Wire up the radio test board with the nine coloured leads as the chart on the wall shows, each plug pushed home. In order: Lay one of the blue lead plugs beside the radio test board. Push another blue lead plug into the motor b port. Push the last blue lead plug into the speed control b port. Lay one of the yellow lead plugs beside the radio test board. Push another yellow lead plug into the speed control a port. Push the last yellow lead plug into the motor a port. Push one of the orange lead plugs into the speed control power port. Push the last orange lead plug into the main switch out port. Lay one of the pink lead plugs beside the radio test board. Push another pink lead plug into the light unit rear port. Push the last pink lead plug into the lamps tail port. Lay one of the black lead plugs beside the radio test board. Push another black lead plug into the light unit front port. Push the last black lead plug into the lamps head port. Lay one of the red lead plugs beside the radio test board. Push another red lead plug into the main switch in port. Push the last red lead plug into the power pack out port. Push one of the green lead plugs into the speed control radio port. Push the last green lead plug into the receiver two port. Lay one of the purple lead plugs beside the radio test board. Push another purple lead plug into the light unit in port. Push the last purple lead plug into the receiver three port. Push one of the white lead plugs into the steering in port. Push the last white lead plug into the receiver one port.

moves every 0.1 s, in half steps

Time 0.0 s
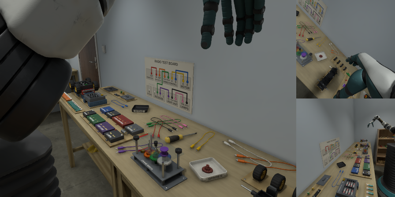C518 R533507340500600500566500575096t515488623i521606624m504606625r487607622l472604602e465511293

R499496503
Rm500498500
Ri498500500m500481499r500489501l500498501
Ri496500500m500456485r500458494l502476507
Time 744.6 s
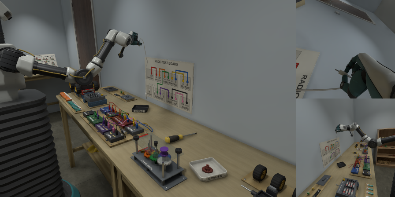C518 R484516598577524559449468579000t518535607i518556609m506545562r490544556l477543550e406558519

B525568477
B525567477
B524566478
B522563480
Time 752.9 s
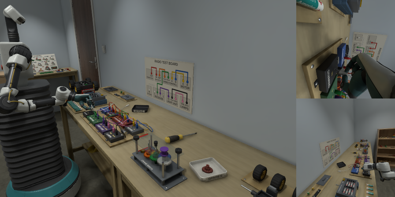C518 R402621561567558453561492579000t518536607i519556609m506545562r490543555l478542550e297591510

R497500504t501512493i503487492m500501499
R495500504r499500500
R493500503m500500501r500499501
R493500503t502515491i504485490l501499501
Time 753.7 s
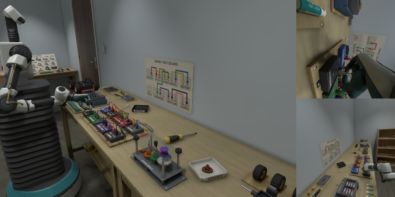C518 R399621562567558453561492579000t518536607i518556609m506545562r490543556l478542551e294593512

R494496512501500502500t502518489i504483488
R494498512t502520487i504481486
R496498511t503522485i505479484
R496498511501500502500t504524483i506477482
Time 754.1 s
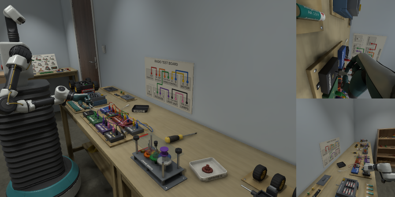C518 R398621563567558454561493579000t517536607i518557609m506545562r490543556l478542551e293595515

Rt505525482i506476480
hold
R500500504
hold
hold
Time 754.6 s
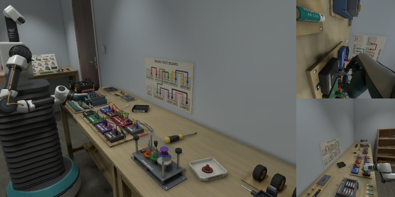C518 R398621564567559454561493579000t516536607i518557609m506545562r490543556l478542551e292596516

R500502504500500500500
R498506505
R498510505499500498500
R500514504496500497500
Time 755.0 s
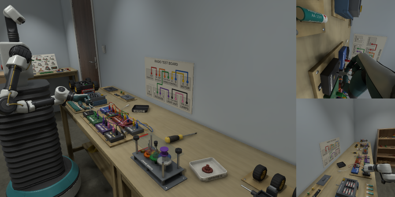C518 R398622564567558453561493579000t517536607i518557609m506545562r490543556l478542551e291596517

R500508504
R500502504500500500500
hold
hold
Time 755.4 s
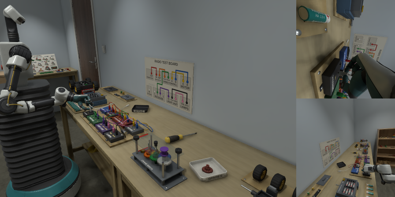C518 R398623564567557453561493579000t517536607i518557609m506545562r490543556l478542551e290597518

hold
hold
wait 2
Rt503518489i504483488
R499498503t501504498i501495498
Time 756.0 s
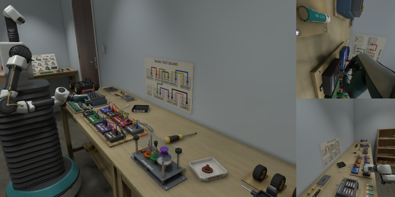C518 R398623564567557453561493579000t517536607i518557609m506545562r490543556l478542551e290597518

Rt500498500i500501500
Rt500496500i499504500
Rt500494500i499508499m500500501r500499501l500500501
Rt500493500i499508499m500499505r500498504l500499503
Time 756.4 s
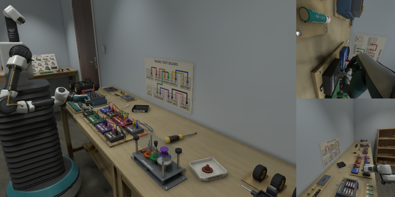C518 R398623564567557453561493579006t517532607i518561609m506545563r490543556l478542551e290597518

Rt501497500i500504499m500499506l501497504
Rm500500506r500499506l501498505
R502496504m500500506r500499505l500499503
R504498503501500502500t500501500m500500505r500499504l500500502
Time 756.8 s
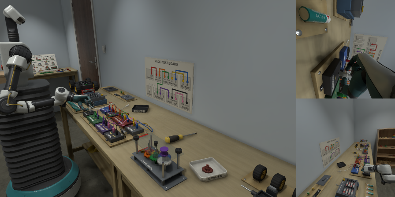C518 R398623564567557453561493579011t517529607i518565608m506544569r490541562l479539556e290597518

R506502499r500500502l500500502
R505504497502500504500m500500502r500500502
R504502500l501500502
hold
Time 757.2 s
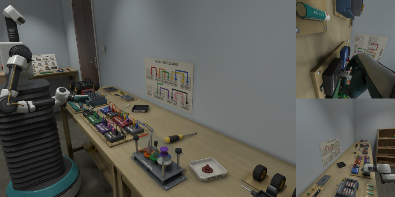C518 R399624563566559454561493579010t517529607i518565608m506544574r490540565l478539558e292596516

Rr500500501
Rl500500501
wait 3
Rt500505500i500494500
hold
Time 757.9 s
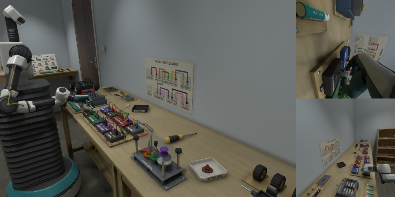C518 R399624563566559454561493579008t517531607i518564608m506544574r490540566l479539560e292596516

Ri501494499
Rt500497499i501494499
Ri501495500
Rt500498499i500499500
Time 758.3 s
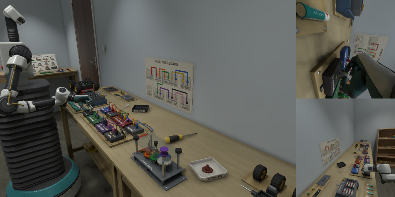C518 R399624564566559454561493579004t517531606i519557608m506544574r490540566l479539560e292596516

Rt501510496i501492495m500500499r500500498l500500499
Rt502520490i503484488m500500497r500500497l501500497
Rt503522488i504482486r500500497
Ri505481487m500500497r500500497l501501497
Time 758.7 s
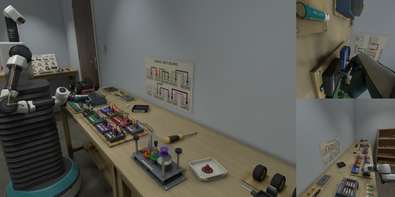C518 R399624563566559454561493579001t518534606i519556608m506544572r490540563l479539557e292596516

Rt503521487i504480486m500500497r500500497
Rt503523485i505478483m500500497r500500497l500500498
Rt504524484i506477482m500500497r500500497l500500498
Rm500500497l500500498
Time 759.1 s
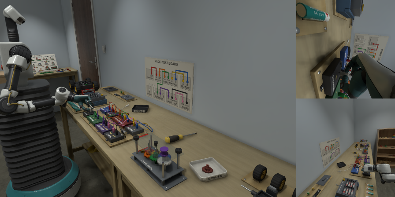C518 R399624563566559454561493579000t517535606i519556609m506544568r490540560l479539554e292596516

Rm500500497r500501497l500501498
hold
R501500502i506477481m500500497l500501498
R499504503m500501498r499501499
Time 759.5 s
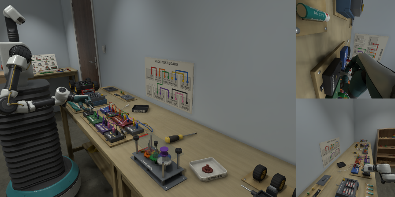C518 R399624563566559454561493579000t517535606i518556609m506544564r490541557l478541552e292596516

R498510501
R499518498
R500522496m500501499r500502499l500501499
hold
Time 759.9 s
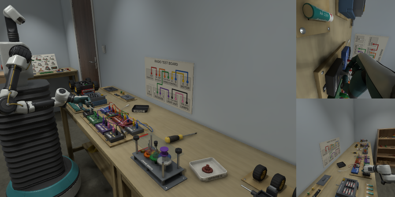C518 R398625563567558454561493579001t517535606i518557609m506545563r490543556l478542551e292596516

hold
R499506498
R500502500
R501496502
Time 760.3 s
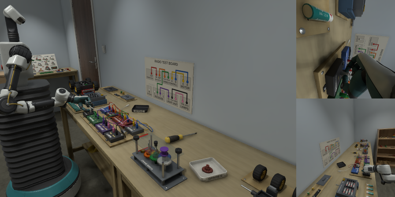C518 R398625563566559454561493579001t517535606i518557609m506546562r490543556l478542550e292596516

R501492502
R501490502
hold
R499496503
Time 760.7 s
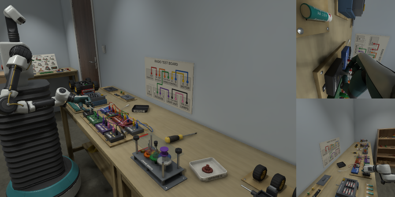C518 R399625563566559454561494579001t518535606i518556609m506546562r490543556l478542550e292596516

R499502503
hold
hold
Rt502518489i504481486
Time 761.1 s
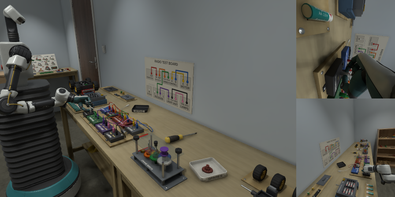C518 R398625563566559454561493579001t518535606i518556609m506546562r490543556l478542550e291596517

R500498500t501507497i502493496
Rt500499500i500501500
Rt500496500i499503500
Rt500494502i499505500
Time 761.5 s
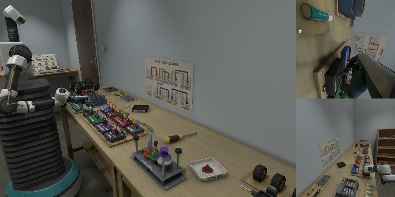C518 R398625563566559454561493579004t518533606i518559609m506546562r490543556l478542550e292596516

Rt500493501i499507499m500499505r500498503l500498504
Rt500498500i499506499m500499506r500499503l500499503
Rt500501499i500502499m500500506r500498506l501498505
R492490511m500500506r500499504l501499503
